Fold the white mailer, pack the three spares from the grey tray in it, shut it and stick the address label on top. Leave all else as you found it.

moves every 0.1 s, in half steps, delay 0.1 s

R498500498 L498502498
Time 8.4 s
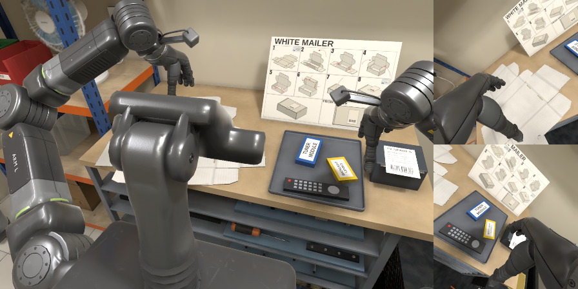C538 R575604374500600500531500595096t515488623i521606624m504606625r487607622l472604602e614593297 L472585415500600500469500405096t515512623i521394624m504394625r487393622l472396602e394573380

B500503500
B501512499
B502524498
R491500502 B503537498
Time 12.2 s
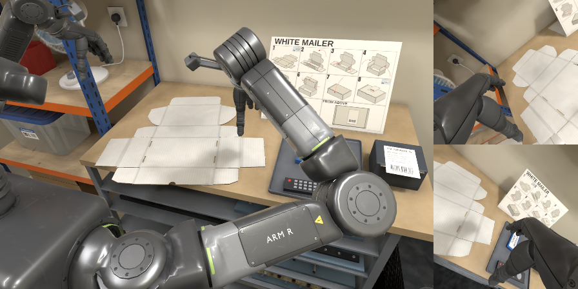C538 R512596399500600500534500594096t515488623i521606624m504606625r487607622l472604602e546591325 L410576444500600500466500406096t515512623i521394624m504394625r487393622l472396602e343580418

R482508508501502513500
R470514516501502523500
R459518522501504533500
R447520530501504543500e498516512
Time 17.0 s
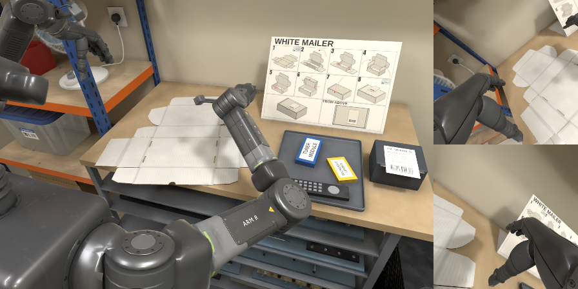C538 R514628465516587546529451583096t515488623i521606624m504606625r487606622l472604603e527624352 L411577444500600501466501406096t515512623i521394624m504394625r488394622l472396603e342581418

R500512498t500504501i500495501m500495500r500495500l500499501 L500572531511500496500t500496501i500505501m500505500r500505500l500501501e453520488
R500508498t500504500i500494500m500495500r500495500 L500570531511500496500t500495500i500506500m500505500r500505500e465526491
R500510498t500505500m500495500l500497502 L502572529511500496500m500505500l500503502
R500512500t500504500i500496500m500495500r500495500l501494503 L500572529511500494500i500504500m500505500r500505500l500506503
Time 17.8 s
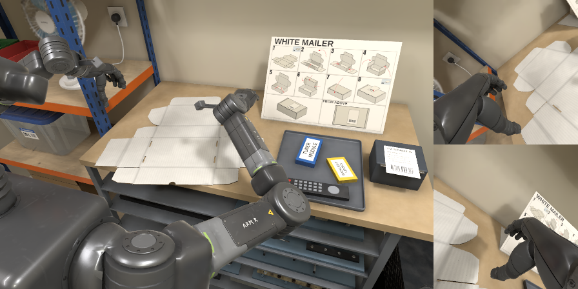C538 R514633465516587546529451583079t515500625i521592625m504595625r488593622l472596607e526627351 L411606458505599515467516407079t515500625i521408625m504405625r488407622l472404607e328594414

R498512500t500504500i500495500m500495500r500495500l500496502 L500574529511498496500t500496500i500505500m500505500r500505500l500505502
R498512500t500504500i500495500m500495500r500495500l500495501 L500572529511498496500t500496500i500505500m500505500r500505500l500507502e486532491
R500512498t500504500i500495500m500495500r500495500l500495501 L502572531511500496500i500505500m500505500r500505500l500505501
R500512498t500504500i500495500m500495500r500495500l500494500 L500572531511500494500t500496500i500505500m500505500r500505500l500504500
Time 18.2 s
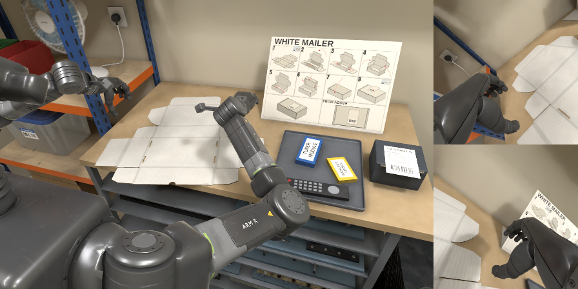C538 R514635465516587546529451583067t515505624i521586625m504589625r488587622l472590609e526628351 L411620464507597522468523408067t515494625i521414625m504411625r488413622l472411609e326602413

R500514498t500506500i500495500m500495500r500495500l500494500 L500572529511500496500t500496500i500505500m500505500r500505500l500504500
R500512500t500504500i500495500m500495500r500495500l500495500 L500570529511500496500t500496500i500505500m500505500r500505500l500504500
R500510498t500504500m500495500l500497500 L502566529511500496500t500496500m500505500l500504500
R500508498t500504500m500495500 L500546518t500496500m500505500
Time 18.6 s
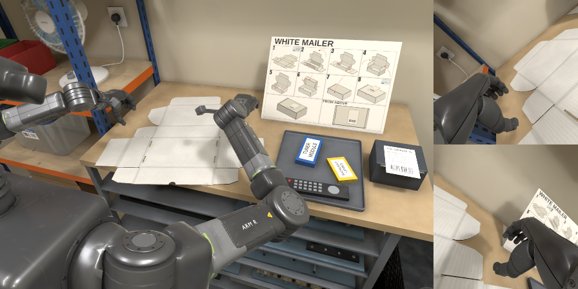C538 R514638465516587546529451583055t515511625i521580625m504583625r488580622l472582609e526629350 L411634471510595529468531410055t515489625i521420625m504418625r488420622l473417609e324609411

Rt500504500 Lt500496500m500503500
Rt500507500i500495500 Lt500493500i500505500
Rt500501500i500499500 Lt500499500i500501500
Ri500501500 L500500498i500499500
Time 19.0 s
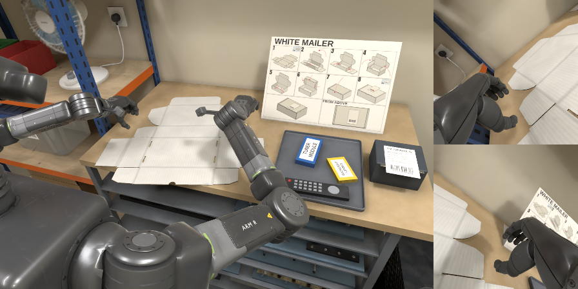C538 R514638465516587546529451583046t515516625i521577625m504578625r488579622l472581609e526629350 L411639474511594532469534411046t515484625i521423625m504422625r488421622l473419609e324612410

Rt500499500 Lt500502500
R500504498 L500506498
R498528498 L500528498
R498552498 L498552500e499516496
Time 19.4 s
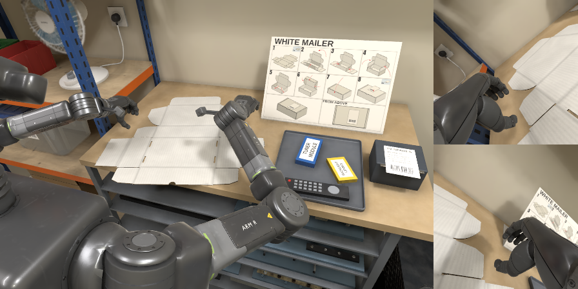C538 R514639465516587546529451583046t515516625i521578625m504578625r488579622l472581609e526629350 L412640474511594532469534411047t515484625i521422625m504422625r488421622l473419609e324612410

R498556498 L498554500e499516496
R498538498 L498538498e498510498
R498520498 L501518496
R499508496 L501510496
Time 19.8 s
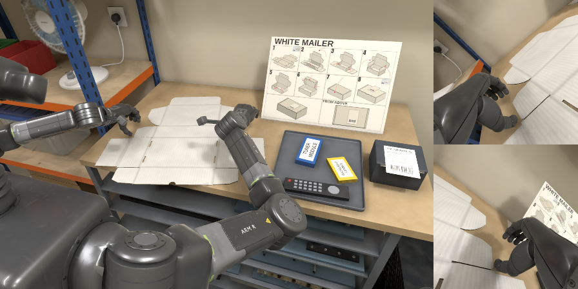C538 R514647465516587546529451583046t515516624i521578625m504578625r488579622l472581609e525633349 L411648474511594532469534411047t515484625i521422625m504422625r488421622l473419609e323615409

R497506493t500497500 L504508493t500501500
R495506487498500502500 L505508485
R493506474495500503500t500495500 L506508483t500502500
R492506460493500503500 L502506482t501504501
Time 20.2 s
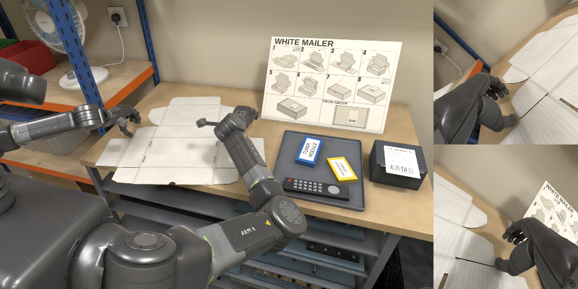C538 R513648464516588546529452583043t515520624i521578625m504578625r488579622l472581609e525634348 L412649473511594532469534411044t514481624i521422625m504422625r488421622l473419609e323615409

R491506445489500504500t500493501 L499506484t502506501
R492508433487500503500 L497506483t502507501
R489508426485500505500t500491501e529492461 L499506484t502508501
R489510424487500505500t499490501e529492461 L499506484t502508501
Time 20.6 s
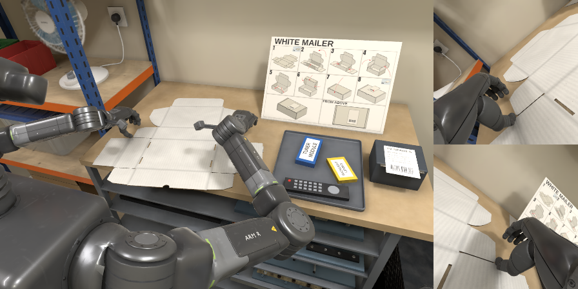C538 R511648454514590540530457585042t515520624i521578625m504578625r488579622l472581609e528634343 L412649470511594532469534411043t514480624i521422625m504422625r488421622l473419609e323616409

R487510426489500504500e527494461 L500506482t501509500
R487510426491500502500t499491500 L500508482t501509500
R487510434494500501500t499490500 L501508484
R489510445496500501500 L501508486t501509501
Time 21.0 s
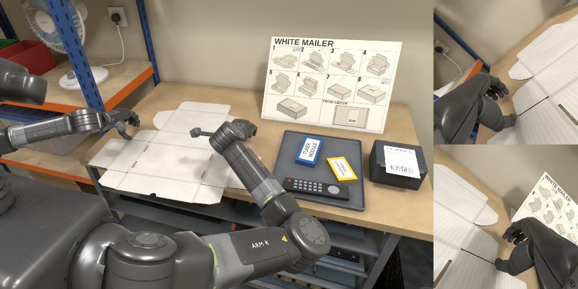C538 R509648440511593534531464588045t515518625i521578625m504578625r488579622l472581609e534633335 L412649468511594533469534411045t515482624i521422625m504422625r488421622l473419609e322616409

R493508468
R497510485t500491500
Rt500491500 L501508496t501509500
hold
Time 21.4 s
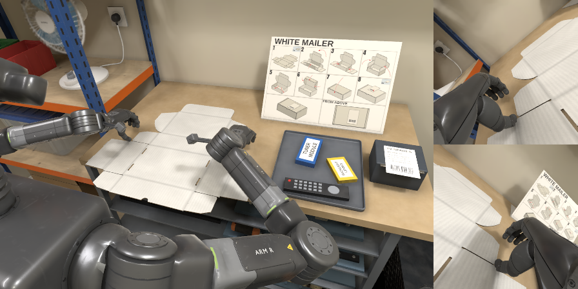C538 R507648433511594533531465588046t515516624i521578625m504578625r488579622l472581609e536633331 L412648466511594532469534411046t515483624i521422625m504422625r488421622l473419609e322616408

hold
R510466502500498508500t500499500i500499500m500499500r500498500l500498500 L506468493498502502500t501510500i500499500m500499500
R520430510502494521500t500507500i500495500m500498500r500495500l500495500 L514434484496504501500t501513500i500497500m500497500r500497500l500497500
R533424519506490538500t502523496i500489498m500495499 L533432462493506503500t501511500i500496500m500496500r500496500l500496500
R534456522507486553500t502527494i500487497m500493498r500495500l500495500 L547468434489508506500t499500500i500496500m500496500r500495500l500496500e536476524
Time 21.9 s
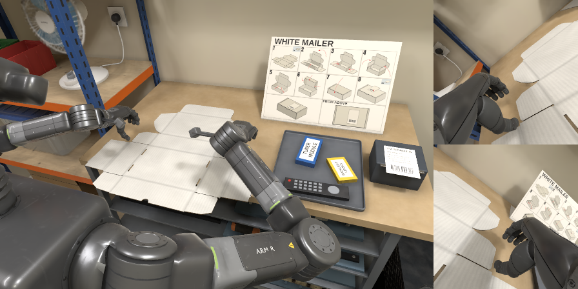C538 R509642434505594533532467589045t515516624i521576625m504577625r488576622l472578609e537631331 L413643466511594531468533411056t516492624i521421625m504421625r488421622l473419609e323614410

R538478522510484559500t500497501i500500501m500499501r500498500l500498500 L558496418486512509500i500495500m500495500r500495500l500495500
R538486522509484561500t499492503i500500502m500497501r500495500l500495500 L558502418484512509500t499498500i500494500m500494500r500495500l500495500
R538490524509484561500m500497501 L559504416482512508500t500501500i500494500m500494500r500495500l501498500
R535494526511486562500t499501501i500495500m500495500r500495500l500495500 L556502418484512507500t500501500i500497500m500497500r500497500l500499500
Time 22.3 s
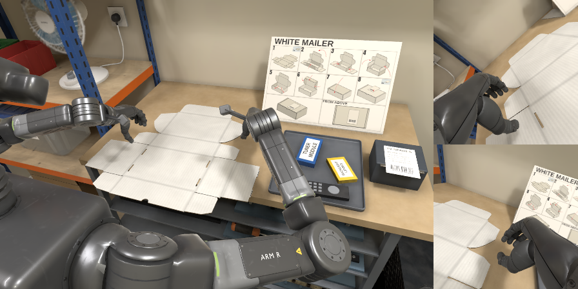C538 R514635439466587536533475591028t516527624i521569625m504572625r488571622l472573609e539629327 L423639451508597521460523411064t515493624i521415625m504415625r488414622l472411609e331611414

R533496527511486564500t500503500m500495500r500496500l500496500 L557504416484512507500t500505500i500495500m500495500r500495500l500495498
R529502527509484563500t500507499i500495499m500498500r500495500l500495500 L559506416484512507500t500502500i500498500m500498500r500498500l500496499e570494519
R522508529509484561500t502519494i500490497m500495498 L561508417484512509500t500507500i500494500m500494500r500494500l500493497e576494518
R516516532509484561500t500503500i500497500m500495500r500496500l501497500 L563514415484512507500t500503500i500498500m500498500r500497500l500497499e583500514
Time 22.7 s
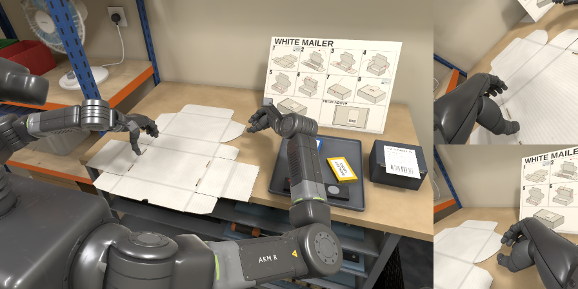C538 R520633445430562535533484593020t515530624i521564625m504566625r488565622l472567609e536633331 L435639434505599510452511413073t515497624i521409626m504409625r488409622l473408608e343611418

R513522533509484561500t500501500i500499500m500498500 L568534418489508506500t500504500i500496500m500496500r500495500l500496498e588514508
R509520533508486557500t500508498i500495499m500497499 L568548429
R504516521506490538500t500496501i500501500m499500500l500499500 L546538455r500498500
R498508508503496517500t500504499i500498500m500497500
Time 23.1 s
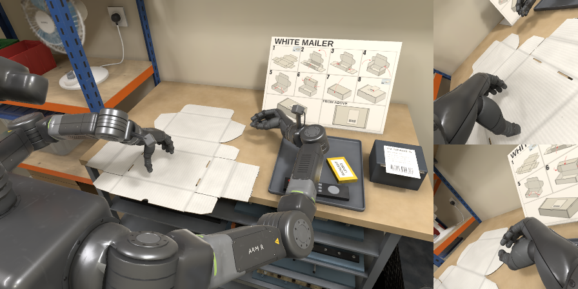C538 R523635451408526529528490596006t516539622i521558624m504562625r488561622l473564609e526636345 L448645419501600503447503415082t515502624i521405626m504405625r488404622l473406607e360613420

Rt499492503i500504502m500500501 Ll499497499
Rt500500501i500501500
Rt499494502i500503501
hold
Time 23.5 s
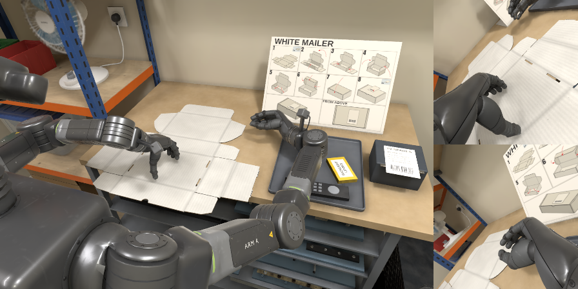C538 R522636452406518528526491596009t515536624i521559625m504561625r488561622l473563609e524635348 L451647416501600503447503415083t515502624i521404626m504405625r488403622l473404607e363614420

hold
R498502500 L496504499
hold
hold
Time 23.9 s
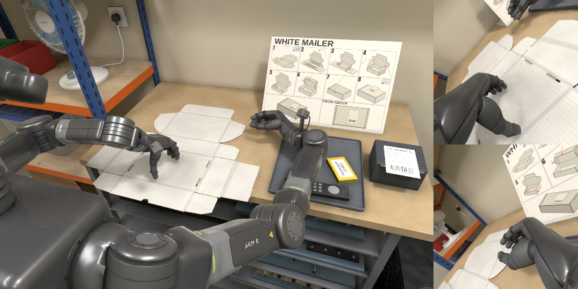C538 R523636452406519528527491596013t515533625i521561626m504561625r488561622l473563609e524635348 L451647416501600503447503415083t515502624i521404626m504405625r488403622l472403606e363615420

hold
L501510496
L501520494
L501526494
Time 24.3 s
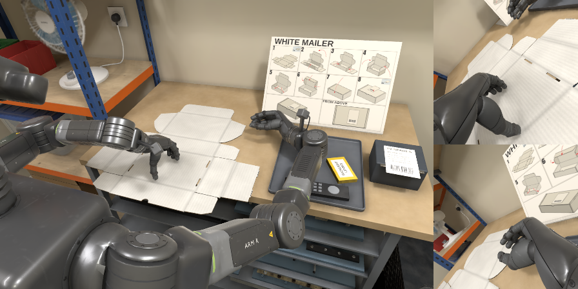C538 R523636452406519528527491596013t515533625i521561626m504561625r488561622l473563609e524635348 L451648416501600503447503415083t515502624i521404626m504405625r488403622l472403606e363615420

L501522494502498498500
L500514492513498495500
L496508489529500490500
L495506487537500487500m500499500
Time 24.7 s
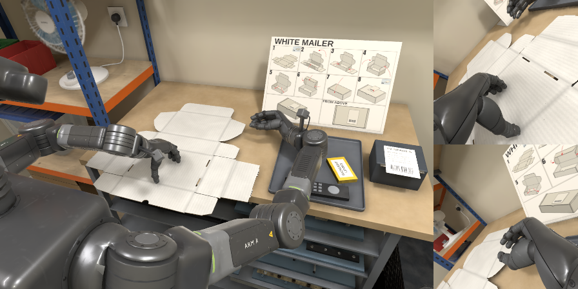C538 R522636452406519528527491596013t515533625i521561626m504561625r488561622l473563609e524635348 L451650415503600508448509415083t513503624i521404626m504405625r488403622l472403606e364617419

L495506487540500486500t502499500e502506500
L495508487538500486500t503499501
L494508489540502486500
L494508489540500486500
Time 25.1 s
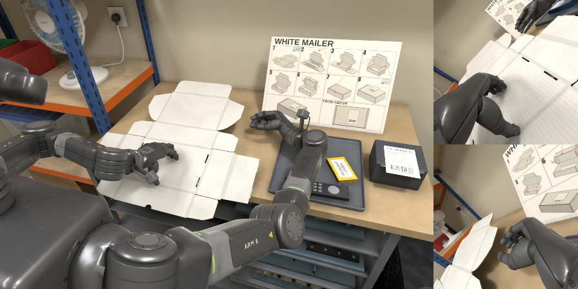C538 R522636452406519528526491596013t515533625i521561626m504561625r488561622l473563609e524635348 L451649414512593533450535421083t513503624i521404626m504404625r488403622l472403606e364618419

L496508489537500487500
L497510493524500491500t504499500
L498510498t503500500
Lt502496501i500502501m500501501
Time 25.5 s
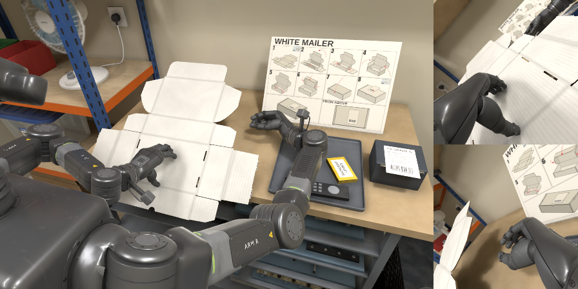C538 R522636452406519528527491596013t515533625i521561626m504561625r488561622l473563609e524635348 L450648413519584551453554430083t513502624i521404626m504404625r488403622l472403606e366621418

Lt502492501i500504500m500503500
Lt502493501m500502500
R481502504 Lt502490501i500504500m501503500
R452500516 Lt502492501i500501500
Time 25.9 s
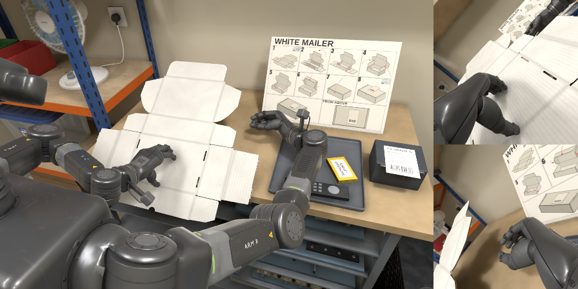C538 R522636452406519528527491596013t515533625i521561626m504561625r488561622l473563609e524635348 L450648412519584551453553430080t513501625i521408626m504405625r488403622l472403606e366621418

R427502525 Lt502494500i500499500m500501500
R418500528 Lt502496500i500498500
R418502528500498500500 Lt502497500i500497500
R418500528 Lt502498501
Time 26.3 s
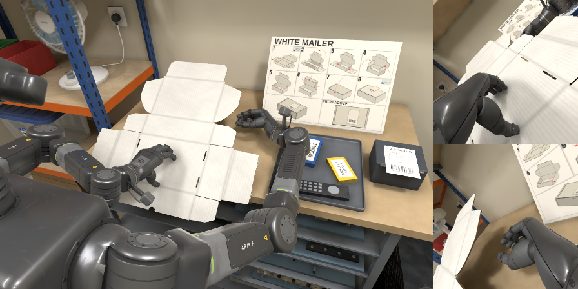C538 R509636457406519528526491596013t515533625i521561626m504561625r488561622l473563609e521639348 L450649412519584551453553430080t513501624i521408626m504405625r488403622l472403606e366621418

R436500521 L501508506493500503500i500498500m500500501
R465502511 L502508511480500508500t503498501e491488504
L501510513467498511500t502499500e489484506
L503512515463498513500t502499500m500499500
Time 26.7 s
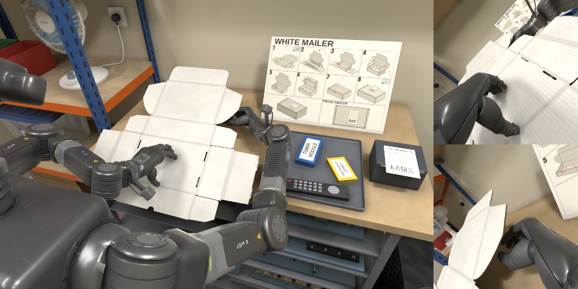C538 R498636461405519527526491596013t515533625i521561626m504561625r488561622l473563609e516642350 L451649413516589544451545426081t513502625i521405626m504406625r488403622l472403606e366620418

R500500498 L503514515463500513500t502498500
L501516513463500513500
Rt501500500 L501516513462498514500t502498501
L502516511460498516500
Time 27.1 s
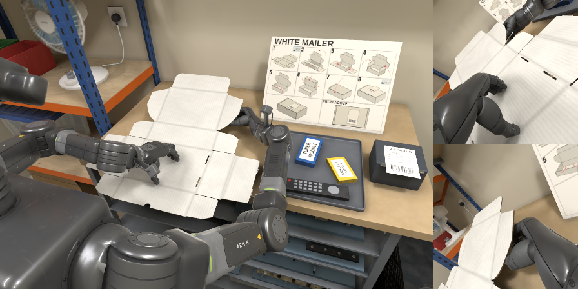C538 R498636460405519527526491596013t513533624i521561626m504561625r488561622l473563609e516642350 L451650415507598520448521417082t513502624i521405626m504406624r488403622l472403606e364618419

Rt503500500 L502516511459500518500e505488503
L500514508459500518500t501500500
Rt504499500 L501512504468500516500
Rt504499500 L498512500479500510500t501502500i500499500m500498501
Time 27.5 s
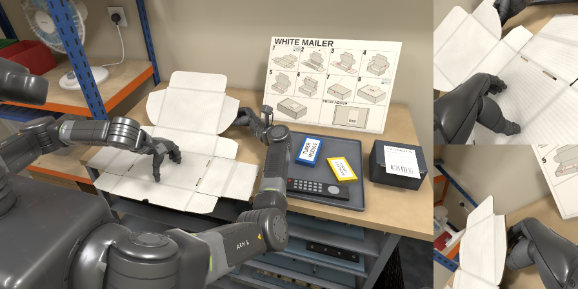C538 R499636460405518527526491596013t513533624i521561626m504561625r488561622l473563609e517642350 L452650416497600496448495415080t515501625i521405626m504406625r488403622l472403606e365616420

Rt504499500 L497518497491500506500
Rt504499500 Lm501497501
Li501498499
hold
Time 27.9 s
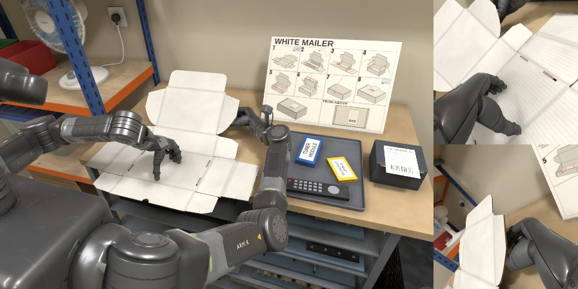C538 R499636460405518527525491596014t515532624i521561626m504561625r488561622l473563609e517642350 L452649416496600492448491415082t515503625i520405626m504406625r488403622l472403606e366615420

R498502500500500500500t504500501 L498502500500500500500m501496501
hold
hold
L498506498i500501500m500495501
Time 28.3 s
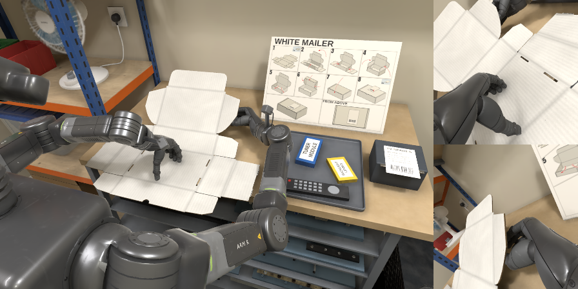C538 R499636461405518527525491596013t517533625i521561626m504561625r488561622l473563609e516642350 L452649416496600494448493415083t515503625i521403625m504406625r488403622l472403606e366615420

R498500498t501499500
Rt501498500 L498508498496500501500m500494501
Rt500498500 L498516498491500504500
R498500500498502498500 L499522496489500506500
L499522496491502506500
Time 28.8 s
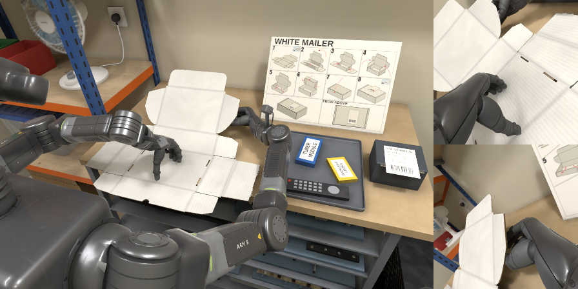C538 R499636460405518527525491596014t516533624i521561626m504561625r488561622l473563609e517642350 L452649416496600492448491415083t515503625i521404625m504405625r488403622l472403606e366615420

Lm501494501
hold
hold
R490476479494480509500
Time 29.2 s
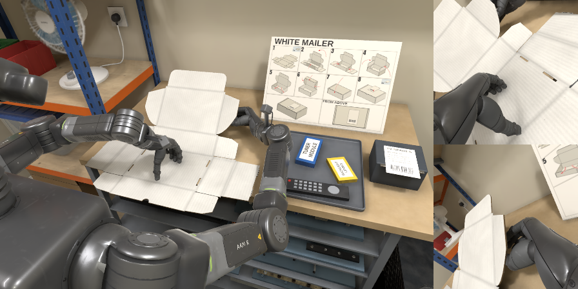C538 R499636460406519527526491596014t515532624i521561626m504561625r488561622l473563609e517642350 L452649416495599491448490415083t515503625i521404625m503405625r488403622l472403606e366615420

R479452457488462518500 Lm501493502
R470444438485450523500 Lm502493502
R465458431483448523500
R462472427485450521500t502498501 Lm502492502
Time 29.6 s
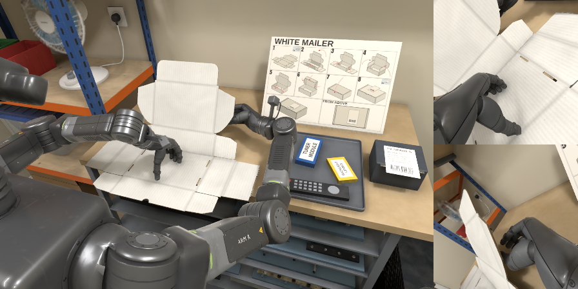C538 R494627451400508501501500600012t515534624i521561626m504561625r488561622l473563609e518638352 L452649416495599491448490415083t515503625i521404625m504405625r488403622l472403606e366615420

R465482433488456518500t502497501
R488498479497486505500t502496501
R519512535506522489500 Lm501491501
R537524567512544480500
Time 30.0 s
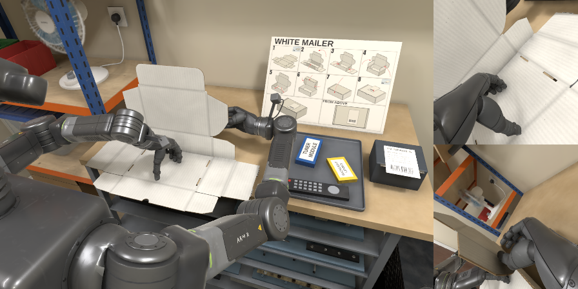C538 R490624442402500482482505598013t517533624i521561626m504561625r488561622l473563609e517637354 L452649416495599491448490415083t515503625i521404625m504405625r488403622l472403606e366615420

R538532571515550477500t499497501
R531546566515552477500e500522480
R527554557515550477500t499498500
R517544534510534484500t499499500 Lm502491501
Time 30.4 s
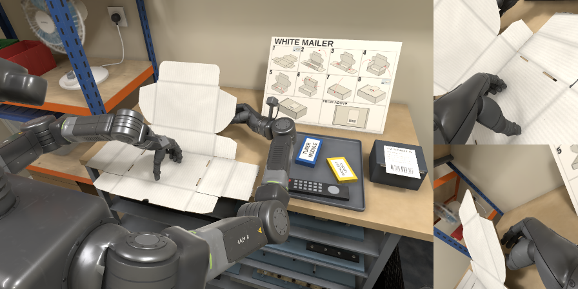C538 R497631457402515515515496599016t516531625i521561626m504561625r488561622l473563609e517638353 L452649416495599491448490415083t515503625i521404625m504405625r488403622l472403606e366615420

Rt499500500
Rt499500500
R502504502500502500500t499501500 Lm502491501
hold
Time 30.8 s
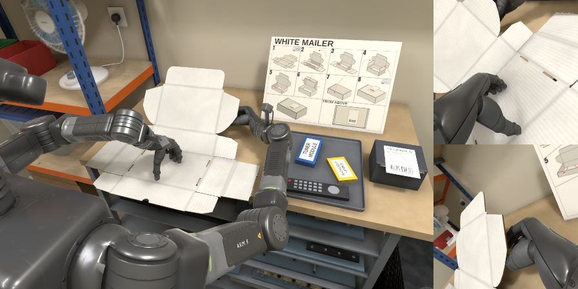C538 R498635460405519526524492597016t515530625i521561626m504561625r488561622l473563609e517641351 L452649416495599491448490415083t515503625i521404625m504405625r488403622l472403606e366615420

R500502500t500501499 Lm502490501
Rt500501499 L499520496
Rt500501499 L499510496
Rt500501500 L499496496
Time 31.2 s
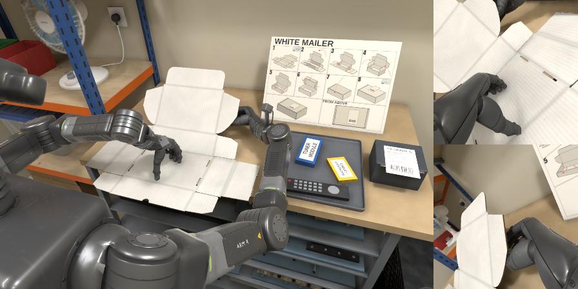C538 R498635460405519526525492597014t515532624i521561626m504561625r488561622l473563609e517641350 L452649416494599491448490415083t515503625i521404625m504404625r488403622l472403606e366615420

L494480482498498500500
L486464462507496495500
L474460437517492489500m499505499
Rt501500500 L466470421523490487500m498508499e509466506
